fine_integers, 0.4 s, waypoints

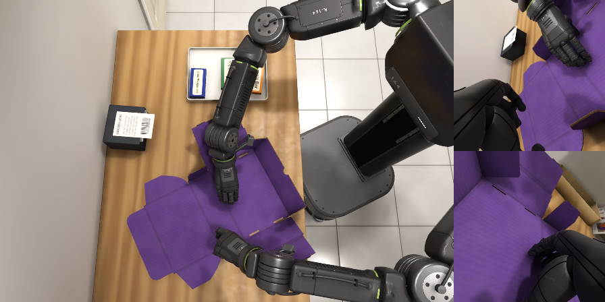R 579 -45 14, 2 2 -100, 29 96 2, 78, tips 13 -6 104, 18 84 105, 3 85 105, -10 85 102, -24 85 88. L 669 119 151, 30 13 -94, -26 96 6, 30, tips 13 -10 91, 13 -68 91, 5 -37 63, -9 -33 56, -18 -33 50. Base. Camera 666 109 1056, -11 -24 -96, -90 43 0
57915,-4542,1379,4583,30942,351,7818,1259,-604,10439,1759,8443,10544,333,8503,10544,-1037,8525,10190,-2376,8479,8753,66908,11909,15146,-3544,27941,1384,3033,1284,-952,9077,1288,-6835,9107,510,-3656,6254,-868,-3336,5552,-1815,-3301,5037,0,0,0

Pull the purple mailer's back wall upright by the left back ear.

57886,-4595,225,4625,31068,-55,7874,1262,-392,10532,1755,8496,10501,130,8907,10613,-1043,8459,10189,-2354,8500,8743,66104,11342,14592,-2506,28568,752,3012,1288,-944,9060,1253,-6922,9154,511,-3631,6246,-811,-3355,5584,-1789,-3301,5083,87,42,8
